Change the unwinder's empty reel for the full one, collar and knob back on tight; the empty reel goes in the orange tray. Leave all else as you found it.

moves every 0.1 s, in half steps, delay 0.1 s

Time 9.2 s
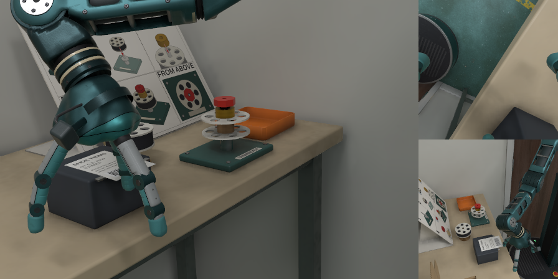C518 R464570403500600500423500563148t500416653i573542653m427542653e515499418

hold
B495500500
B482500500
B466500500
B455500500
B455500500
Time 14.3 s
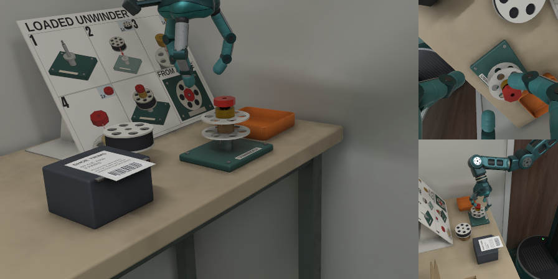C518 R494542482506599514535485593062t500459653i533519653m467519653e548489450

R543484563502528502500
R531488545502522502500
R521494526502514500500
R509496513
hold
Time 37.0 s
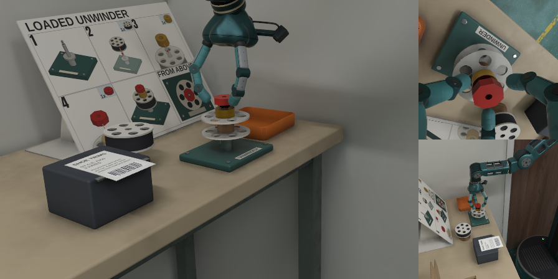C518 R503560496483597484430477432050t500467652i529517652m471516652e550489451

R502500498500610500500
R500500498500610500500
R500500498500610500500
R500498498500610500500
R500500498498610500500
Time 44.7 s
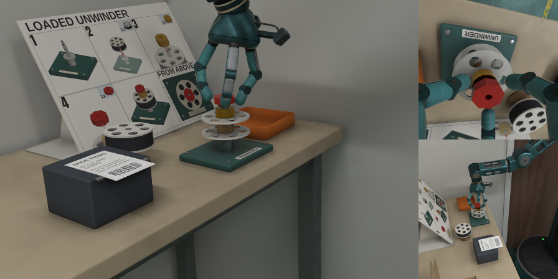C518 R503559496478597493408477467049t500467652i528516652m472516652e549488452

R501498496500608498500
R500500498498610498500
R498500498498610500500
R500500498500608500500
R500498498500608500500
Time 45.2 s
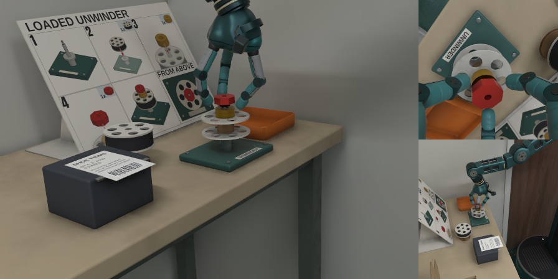C518 R503559495482597514423477560049t500467652i528516652m472516652e547483455

R498498500500608500500
R498500500500610500500
R498500500500610500500
R500500500500608500500
R498500500500608502500
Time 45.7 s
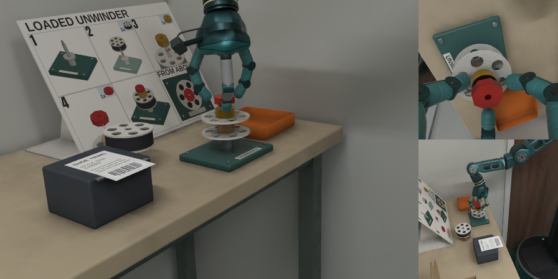C518 R502559496503597523510477597049t500467652i528516652m472516652e550486455

R498500500500608502500
R498500500500608500500
R498500502500610500500
R498500502500610502500
R500502502500604502500
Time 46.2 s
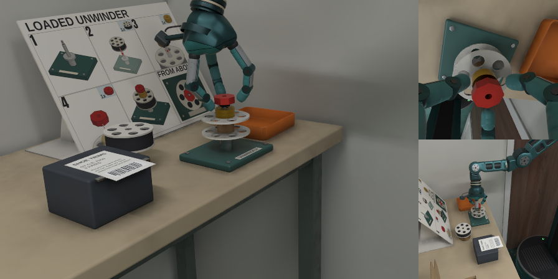C518 R502559496521597510587477543049t500467652i528516652m472516652e554492452

R500500502500584502500
R500500500500560500500
R500500500500532500500
R500500500500512500500
R500500500
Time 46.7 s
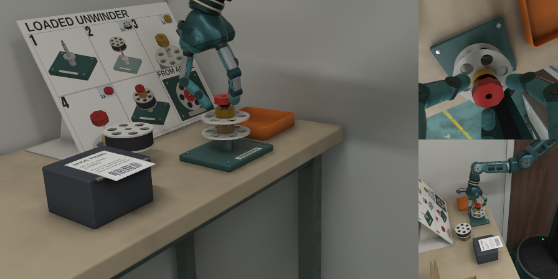C518 R502559496522597499597478498049t500467652i528516652m472516652e555494451

hold
Rt500502500i498499500m502499500
R500502500502498500500t500508500i493496500m506496500
R500502500502496500500t500512500i490494500m510494500
R500500498500490500500t500512500i490494500m510494500
R500500498500480500500t500503499i496498499m504498499
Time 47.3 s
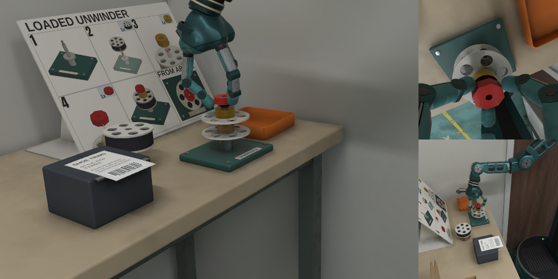C518 R502559496522597501597478502035t500475653i523513653m477513653e555494451

R502500498500460500500t500511494i484491491m515491492
R502502498500438500500t500521489i472484482m527485483
R502500498500416498500t500525486i469482478m530483479
R501498496500400498500m529483480
R502498498500392500500i470483480m529483481
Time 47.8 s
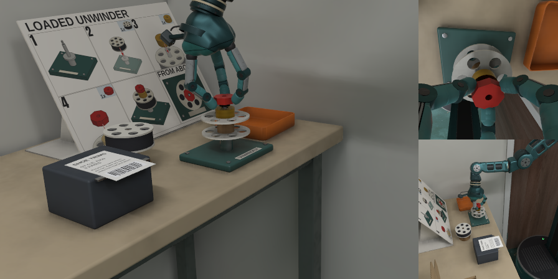C518 R502560496517597516572477566032t500475651i521512652m479512651e553492452

R502498498500390500500t500524488
R502496498500392500500
R504498497500392498500
R502498500500390498500
R502496500500390498500
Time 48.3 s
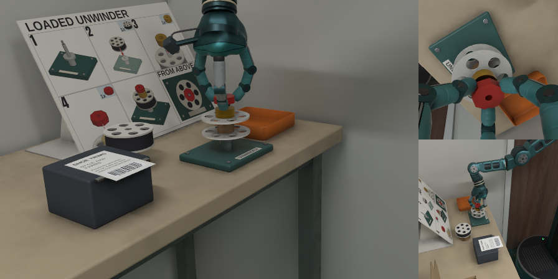C518 R503560496498597523492477597032t500475651i521512652m479512651e550486455

R502496500500392500500
R502498502500392500500
R502498502500390500500
R502496502502390500500
R500496502502392500500
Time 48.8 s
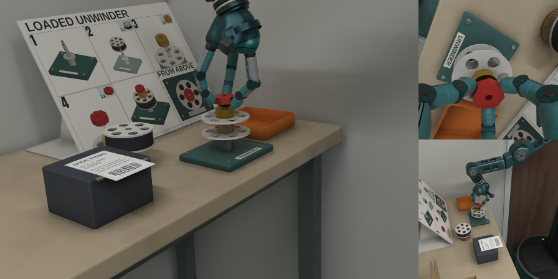C518 R503560496480597510414477546032t500475651i521512652m479512651e547483456

R500498502502392500500
R500498502502390498500
R498498502501390496500
R498498500504390489500
R496498501509390486500
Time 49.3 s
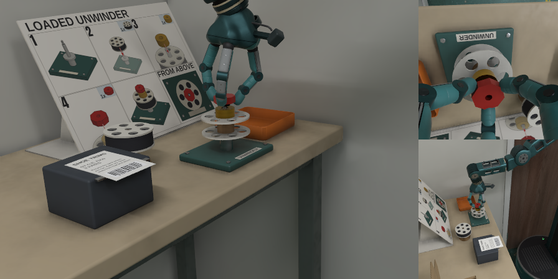C518 R503560496484598490415482451032t500475651i521512651m479512651e547486452

R496498499515392485500
R498498498520392488500i472482481m528483482
R500500498519390492500i472482481m527483482
R500500498514390497500i472482481
R500502500508392500500i472482482m527483483
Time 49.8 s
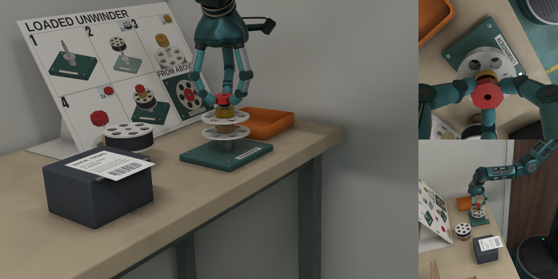C518 R502559495501600498496498400031t500475651i520512651m480512651e555501441

R500502502504396501500i472482482m527483483
R500502502502414502500i472482482m527483483
R498502502500438500500i472482482m527483483
R498500502500468500500i472482482m527483483
R498496502i472482482m527483483
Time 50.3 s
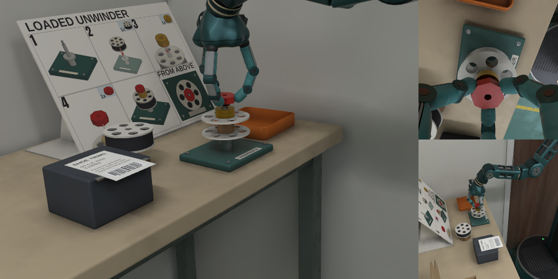C518 R503559495501600501559500419031t500475651i520512651m480512651e563506439

R498496502498498502500i472481481m527483482
Ri472481481m527483482
Ri472481481m527483482
Ri473481481m527483482
R498498500i473481481m527483482
R498484500i473481481m527483482
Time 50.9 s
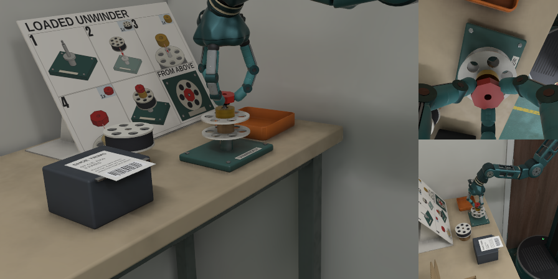C518 R503559495500600501560500420031t500475651i521512651m480512651e564507439

R498470498i473481482m527483483
R493458485i473481482m527483483
R487462464498498498500i473481482m527483483
R477490433500496498500i473481481m527482482
R468522410500496498500i473481481m527482482
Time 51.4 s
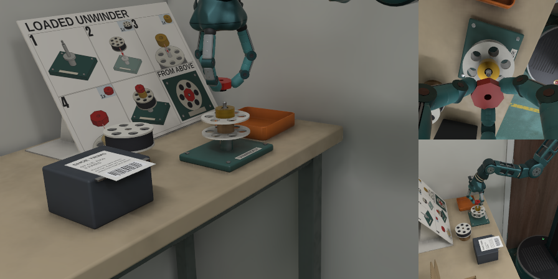C518 R501551491500600501561500421031t500475651i520512651m480512651e563507436

R462536399498496500500i473481481m526482482
R460538400498494500500i473481482m526482483
R462540401i473480482m526482483
R466546407500496500500i473480482m526482483
R474568430500494500500i473480481m526482482
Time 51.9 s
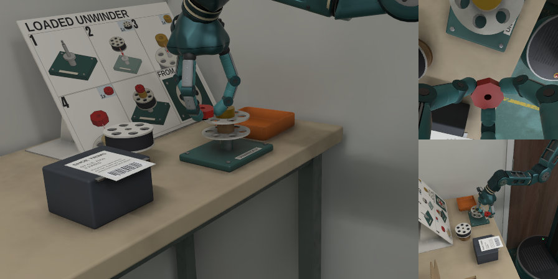C518 R491560464501600500564500423031t500475651i520512651m480512651e562511423

R483588456i473480481m526482482
R494588481498496500500i473480481m526482482
R497572494i473480482m526482483
R500554502i474480482m526482483
R502536502i474480482m526482483
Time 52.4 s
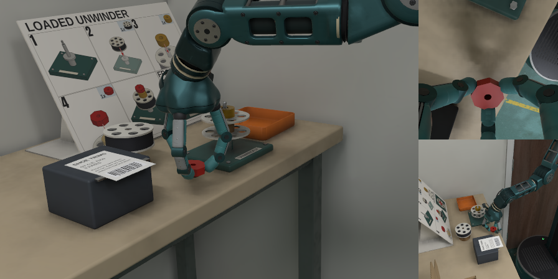C518 R488581456501600500567499426031t500475651i520512651m480512651e561510422

R502518500t500525487i474480481m526482482
R500504500i474480482m526482483
Ri474480482m526482483
Ri474480482m526482483
Rt500519491i479485487m520486488
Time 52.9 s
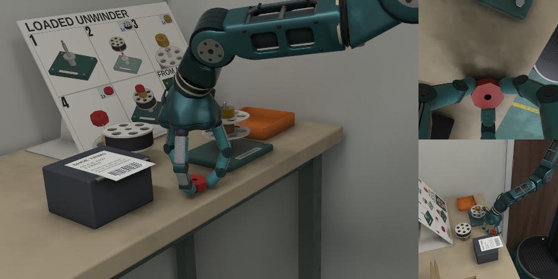C518 R489584456501600500567499426031t500475651i520512651m480512651e560510422

Rt500507498i493494497m507495497
Rt500499500i500500501m500500501
Rt500499500i501500500m499500500
R500502500t500498500i501501500m499501500
Rt500498499i501501499m498501499
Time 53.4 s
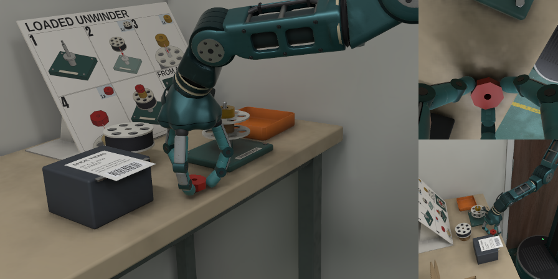C518 R489584456501600500567499426036t500473652i522513652m478513652e560510422

Rt500495500i505503500m495503500
Rt500493500i507504500m493504500
Ri507504501m494504501
hold
R500498500m498501501
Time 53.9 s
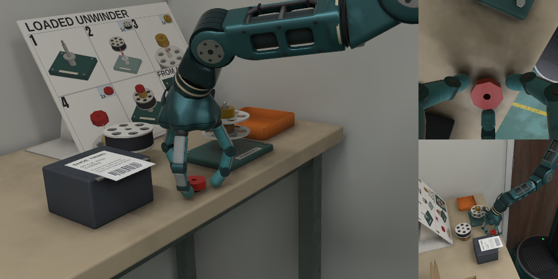C518 R489584456501600500567499426052t500465652i530517652m471517652e560510422

R500486500
R500470500
R500452500
R502438502500502500500
R507426515500506500500
